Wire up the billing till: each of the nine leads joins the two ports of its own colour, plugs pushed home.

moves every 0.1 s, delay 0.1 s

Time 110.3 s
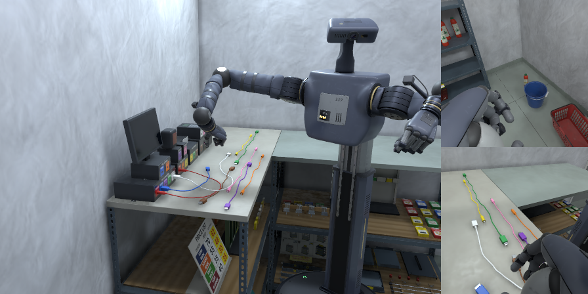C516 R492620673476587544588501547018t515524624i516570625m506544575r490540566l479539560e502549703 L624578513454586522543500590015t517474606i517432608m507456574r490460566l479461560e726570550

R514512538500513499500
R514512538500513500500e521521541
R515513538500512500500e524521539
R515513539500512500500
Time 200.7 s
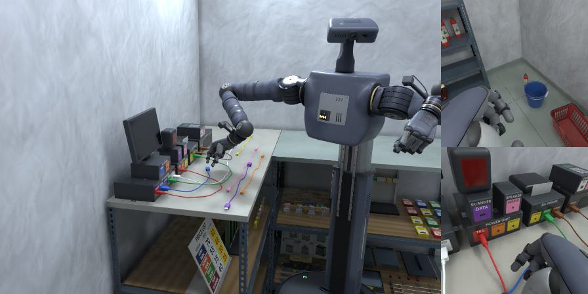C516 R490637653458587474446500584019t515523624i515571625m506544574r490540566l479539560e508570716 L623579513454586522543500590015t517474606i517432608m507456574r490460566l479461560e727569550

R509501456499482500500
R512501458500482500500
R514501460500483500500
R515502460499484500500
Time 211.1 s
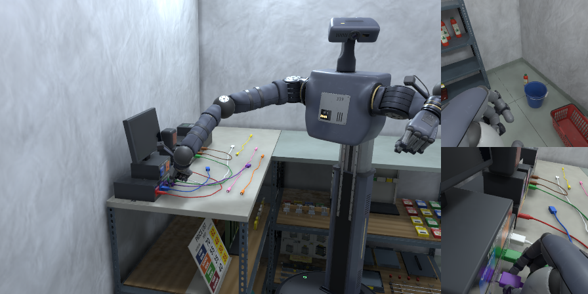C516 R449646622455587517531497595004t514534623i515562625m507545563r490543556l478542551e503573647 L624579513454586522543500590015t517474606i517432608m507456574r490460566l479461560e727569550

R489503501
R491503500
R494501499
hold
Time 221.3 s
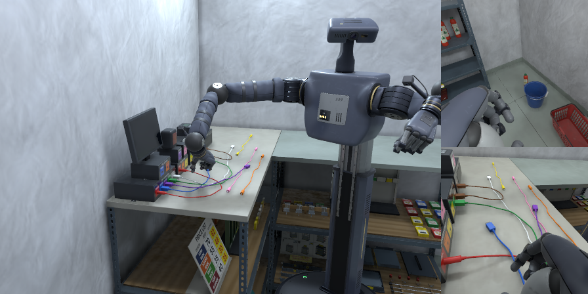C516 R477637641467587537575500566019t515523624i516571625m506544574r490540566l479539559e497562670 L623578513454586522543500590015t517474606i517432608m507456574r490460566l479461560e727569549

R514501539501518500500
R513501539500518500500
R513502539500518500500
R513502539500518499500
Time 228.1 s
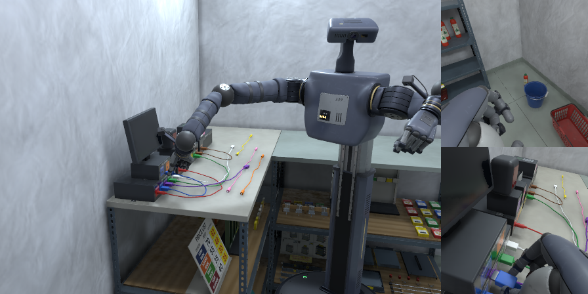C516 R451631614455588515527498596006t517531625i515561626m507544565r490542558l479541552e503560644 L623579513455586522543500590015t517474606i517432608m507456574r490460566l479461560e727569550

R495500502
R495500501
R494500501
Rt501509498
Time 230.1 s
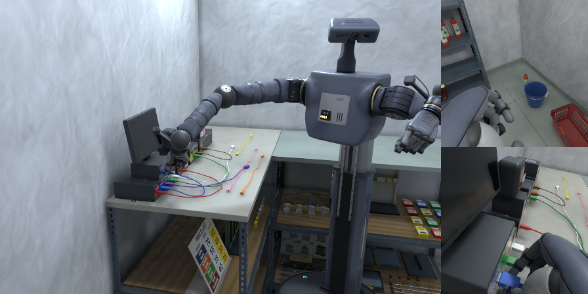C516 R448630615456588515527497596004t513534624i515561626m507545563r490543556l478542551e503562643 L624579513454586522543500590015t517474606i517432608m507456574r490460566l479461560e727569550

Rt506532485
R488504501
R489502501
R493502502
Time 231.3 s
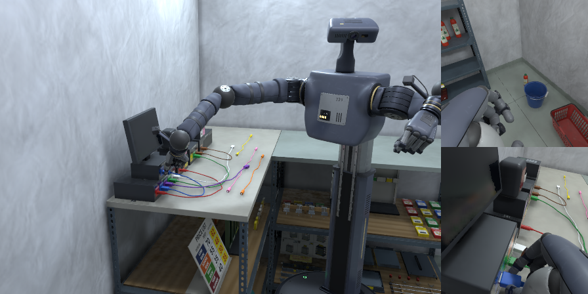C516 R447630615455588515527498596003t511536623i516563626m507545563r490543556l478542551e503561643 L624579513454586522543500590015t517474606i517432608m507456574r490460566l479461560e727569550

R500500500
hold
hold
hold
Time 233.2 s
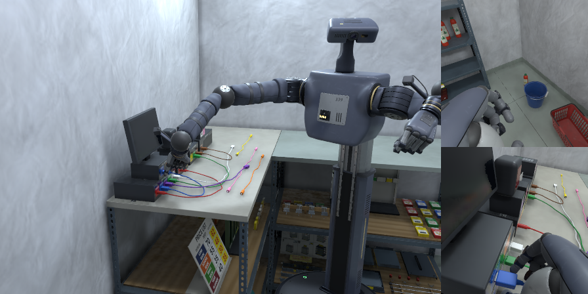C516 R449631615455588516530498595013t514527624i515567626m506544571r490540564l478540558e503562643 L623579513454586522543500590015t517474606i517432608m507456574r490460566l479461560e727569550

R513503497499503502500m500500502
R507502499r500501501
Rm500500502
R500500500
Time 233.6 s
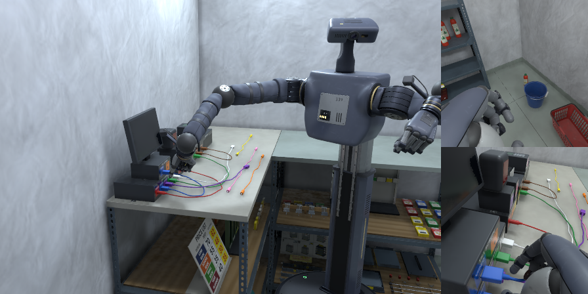C516 R454632614453587517533500594013t515527624i515567626m506544574r490540566l479539560e503561644 L624579513454586522543500590015t517474606i517432608m507456574r490460566l479461560e727569550

hold
Rt500505500i500493500
hold
Rt500505500i500493499
Rt500505500i501492499
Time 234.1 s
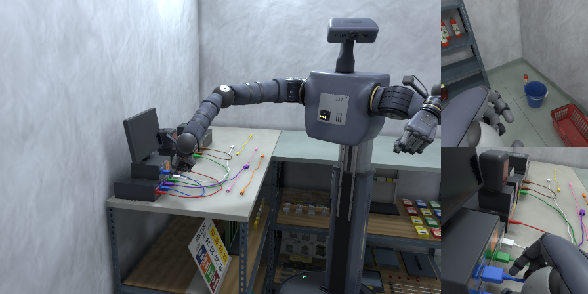C516 R453632614453587517533500594006t515531624i515561626m506544575r490540566l479539560e503561644 L624579513454586522543500590015t517474606i517432608m507456574r490460566l479461560e727569550

Rt500504500
Rt500504500
Rt500505500i500501500
Rt500505500
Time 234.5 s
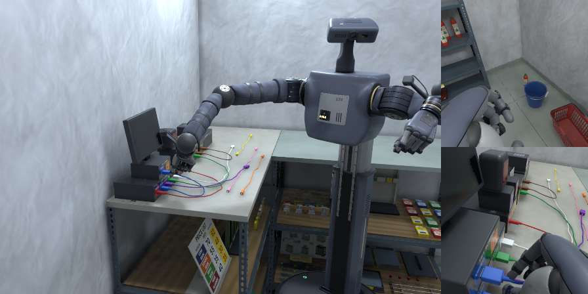C516 R454632614453587517533500594000t515536624i516555625m506544575r490540566l479539560e503561644 L624579513454586522543500590015t517474606i517432608m507456574r490460566l479461560e727569550

Rt500505500
Rt500505500
R498499500t500506500
R496499500t500506500i500499500
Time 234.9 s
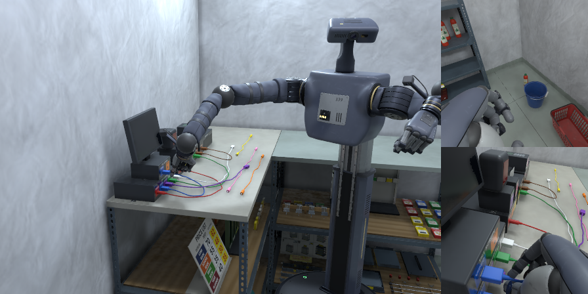C516 R453632614453587517533500594000t515540625i516558626m506544575r490540566l479539560e503561644 L623579513454586522543500590015t517474606i517432608m507456574r490460566l479461560e727569550

R494499500t501503499i500497499
R492498501t502510496i502487496m500500498r500500499l500500499
R492499501t503521492i504476492m500500497r500500497l500500497
R492499501t504526489i505472488l501500497
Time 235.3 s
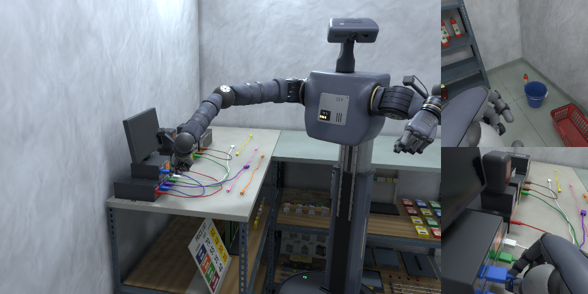C516 R451632614454587517533500594000t513545624i516559626m506544574r490540566l479539559e503562642 L624579513454586522543500590015t517474606i517432608m507456574r490460566l479461560e727569550

R491499502i505472488m500500497r500500497
R488500503m500500497r500500497l501501497
R488500503m500500497
Rt506522490m500500497r500500497
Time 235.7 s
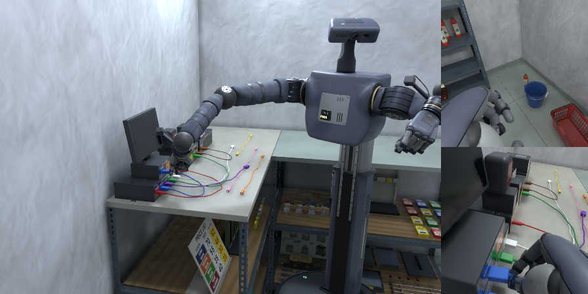C516 R451631613454587517533499594000t511548624i515559627m506544571r490540562l479539556e504563642 L624579513454586522543500590015t517474606i517432608m507456574r490460566l479461560e727569550

R490500502m500500497r500500497l500500498
R493500502
R496500501m500500497r500501497l500500498
R498499500
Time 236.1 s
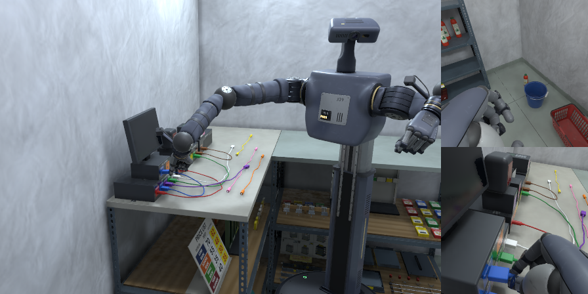C516 R451631613454587517534500594000t511547624i516559627m506545568r491540559l479540553e504563642 L624579513454586522543500590015t517474606i517432608m507456574r490460566l479461560e727569550

R499499500
R498499500500500501500m500500497r499501499l500501499
hold
R498499501
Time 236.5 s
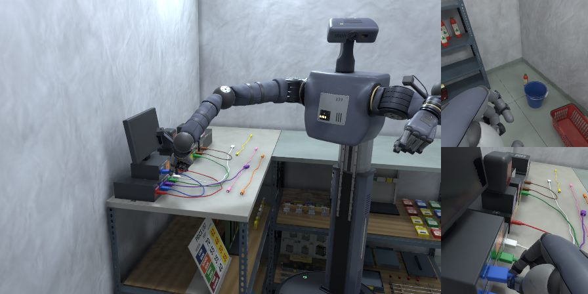C516 R451632613453587517534500594000t512547624i516558627m506545565r490541557l479540552e503562642 L623579513454586522543500590015t517474606i517432608m507456574r490460566l479461560e727569549

Rm500500498r500501499l500501499
hold
R497499500
R495499499
R493499499
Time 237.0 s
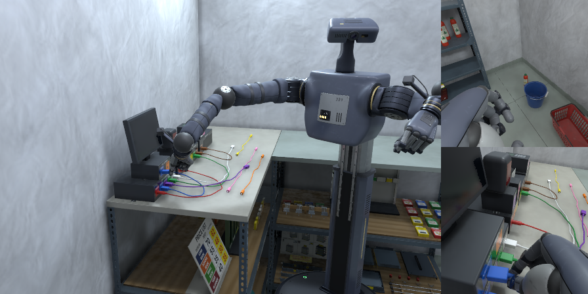C516 R451632613453587517534500594000t512547624i516558627m506545563r490542556l478542551e503562642 L624579513454586522543500590015t517474606i517432608m507456574r490460566l479461560e727569550

R492499499
R491499500
R489499500
R488499500
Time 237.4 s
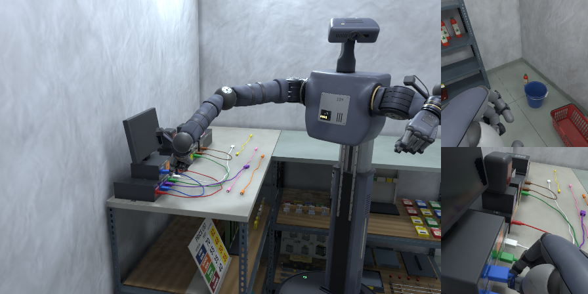C516 R451631613454587517534499594000t511548624i515559627m506545563r490542556l478542551e504563641 L624579513454586522543500590015t517474606i517432608m507456574r490460566l479461560e727569550

R487499501
R486500501
R486501501
hold
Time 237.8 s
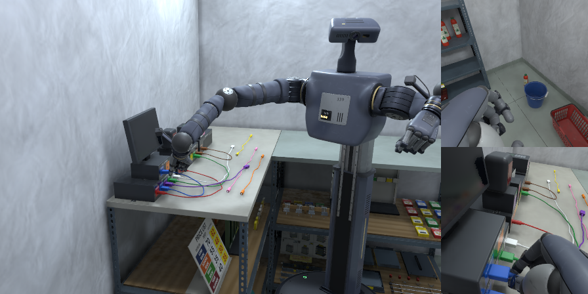C516 R450632613454587517534499594000t511548623i515560627m506545563r490542556l478542551e505564639 L625579513454586522543500590015t517474606i517432608m507456574r490460566l479461560e727569550

R487501504
R487500504
R487498503
R487497503
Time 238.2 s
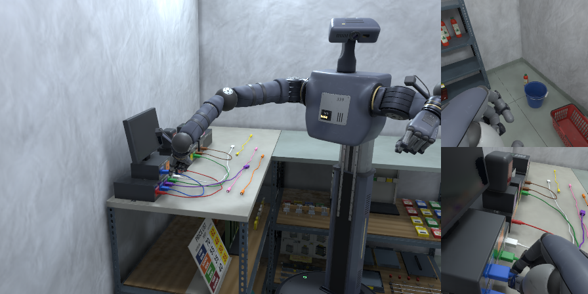C516 R450632613454587517534499594000t511548623i515560627m506545563r490542556l478542551e505564640 L625579513454586522543500590015t517474606i517432608m507456574r490460566l479461560e727569550

R487498503
R488499502
R491499502
R494499501
R496499500
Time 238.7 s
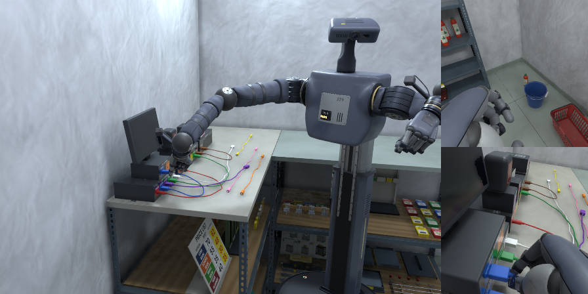C516 R451632613454587517534500594000t512548623i515560627m506545563r490542556l478542551e504564640 L624579513454586522543500590015t517474606i517432608m507456574r490460566l479461560e727569550

R497498500
hold
hold
R497498500r500501500
R499498500t505512495i504479492m500500502r500500502l500499501
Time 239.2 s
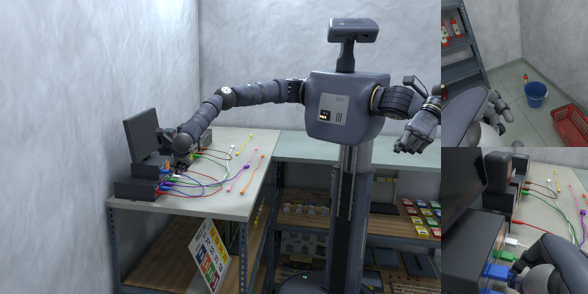C516 R451632613453587517534500594000t512548624i516559627m506545563r490542556l478542551e504563641 L624579513454586522543500590015t517474606i517432608m507456574r490460566l479461560e727569549

R502495499t503493500i501495497m500499507r500499506l501499503
R506490497t502481501i498506499r500497506l501497506
R513482495t501480500i498508499m500500506r500498507l501498507
R523475493t500483500i498507499m500501504
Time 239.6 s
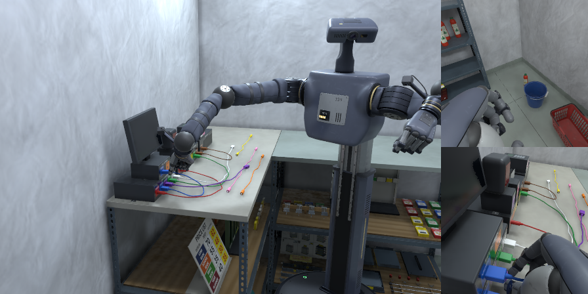C516 R453630612453587517534500594001t515537624i516563626m507544569r490540562l479540555e503561642 L623579513455586522543500590015t517474606i517432608m507456574r490460566l479461560e727569549

R532473492t500493500m500500502r500501503l500500503
R534474492501501499500i499501500m500500502r500500502
R521484495t500501500
hold
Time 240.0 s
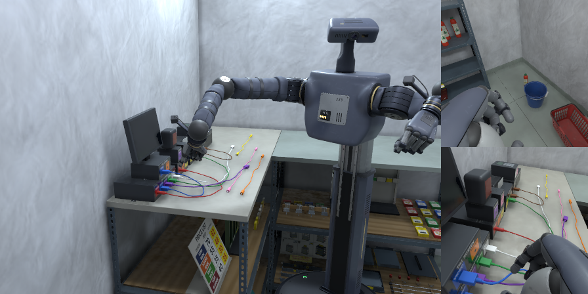C516 R466618609453587517534499594015t515526624i515568625m507545572r490540566l479539559e502553645 L624579513454586522543500590015t517474606i517432608m507456574r490460566l479461560e727569550

R500501500m500499501
hold
hold
Rt500496501i500505501
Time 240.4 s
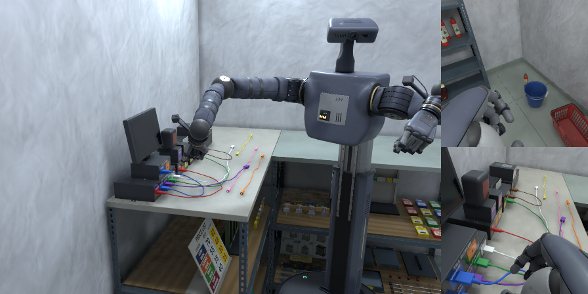C516 R466618609454587518534499594014t515527624i515567626m507544573r490540566l479539559e502553645 L623579513454586522543500590015t517474606i517432608m507456574r490460566l479461560e727569550

Rt499484502i499518502
Rt500471501i500530500m500500501
Rt500467498i500532497
Rt501475497i501521496
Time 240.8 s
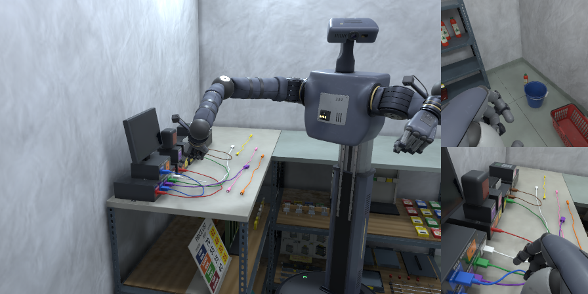C516 R466618609454587518534499594054t515501626i514596626m507544574r490540566l479539559e502553645 L623579513454586522543500590015t517474606i517432608m507456574r490460566l479461560e727569550

hold
hold
hold
R508500510500508500500t500503501i500496501e500491504
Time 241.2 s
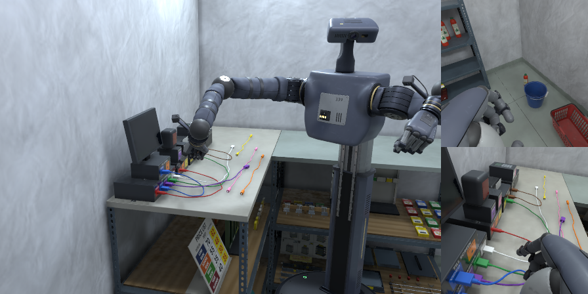C516 R466618609454587518534499594070t515488623i515602625m507544574r490540566l479539559e502553645 L624579513454586522543500590015t517474606i517432608m507456574r490460566l479461560e727569550

R515500520500516500500t500512501i500488500e498490511
R518500524500518500500t500515501i500490500
R518500524500518500500i500493498
R517500524500519500500t500508496i500492488
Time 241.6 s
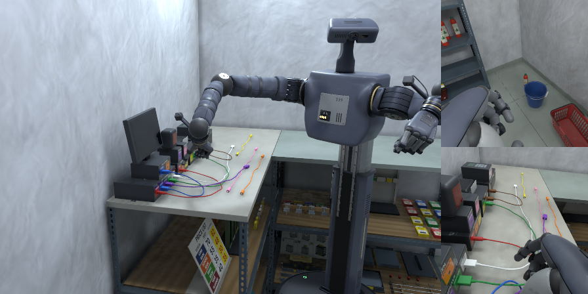C516 R474618619459587529557500582050t515502624i515590625m507544574r490540566l479539559e501550651 L624579513454586522543500590015t517474606i517432608m507456574r490460566l479461560e727569550

R517501523500519500500t500510489i501488482e496494518
R517501523500518500500t500512483i501490484e497491518
R518500524500518500500t500509486i501491492
R518500524500519500500t501510491i501490498
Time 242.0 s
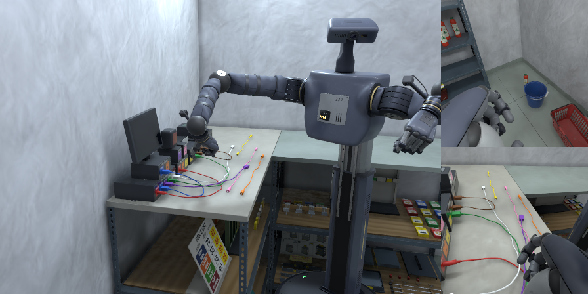C516 R482619630469586539578500563030t516515609i516576608m507544574r490540566l479539559e499548661 L624579513454586522543500590015t517474606i517432608m507456574r490460566l479461560e727569550

R517500524500519500500t501510497i500495500
R516501524500518499500i500495500
R516501524500518499500t500502500i500497500
R517500524500519500500
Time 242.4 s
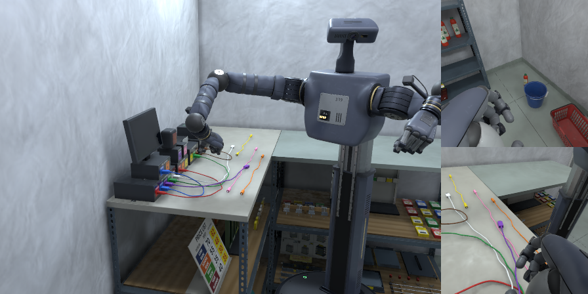C516 R489619639479587546591500542017t517524606i517569608m507544574r490540566l479539559e497549670 L623579513454586522543500590015t517474606i517432608m507456574r490460566l479461560e727569549

R518500524500519500500t500499500
R517501524500518500500t501503500
R516501524500518500500t500502499i500497499m500500499r500500499
R517500525500518500500t500502500i500499500m499500500r500501500
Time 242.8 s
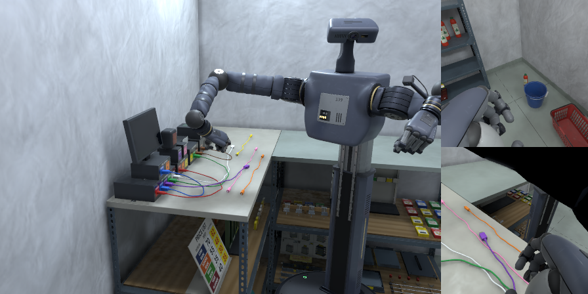C516 R497619650492587549599500514016t517525607i517567608m507544574r490540566l479539559e498549685 L624579513454586522543500590015t517474606i517432608m507456574r490460566l479461560e727569549

R518500526500518500500t500503499i500497499m500500499r500500499
R520500529500519499500t501501500i500501500m500500501r500500501
R523501534500518499500
R527501538500514500500t500500501i500502501
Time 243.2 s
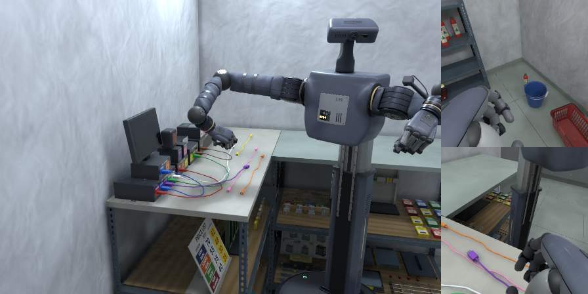C516 R508619664509587549598500483013t518527606i517566607m506544574r490540566l479539559e505553710 L623579513454586522543500590015t517474606i517432608m507456574r490460566l479461560e727569549

R530501541500510500500
R532501542500505500500
R532500542
R532500542e541516541
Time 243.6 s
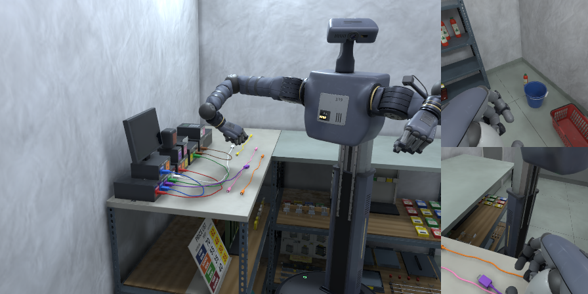C516 R520620681513587548596501474013t517527607i518567608m506544575r490540567l479539559e516560728 L623579513454586522543500590015t517474606i517432608m507456574r490460566l479461560e727569549

R532501542e544507538
R532501543e546497534
R532501543e548490530
R532500542e549479525 Le500501500
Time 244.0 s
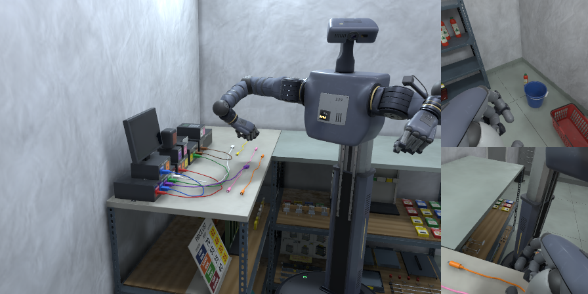C516 R534620700513587548596501474013t517527607i518567608m506544575r490540567l479539559e536563745 L623579513455586522543500590015t517474606i517432608m507456574r490460566l479461560e727569550

R532501541e547469519
R530507540e541462512
R527515537e528462503
R518528525
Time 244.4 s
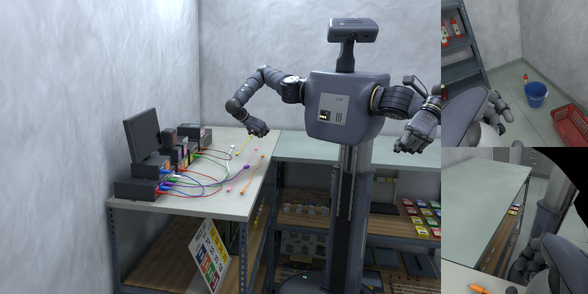C516 R548623718513587548596501474013t517527607i518567608m506544575r490540567l479539559e557551754 L624578513454586522543500590015t517474606i517432608m507456574r490460566l479461560e727569549

R509539512
R502543504
R500540501e475514494
R500524500500501500500
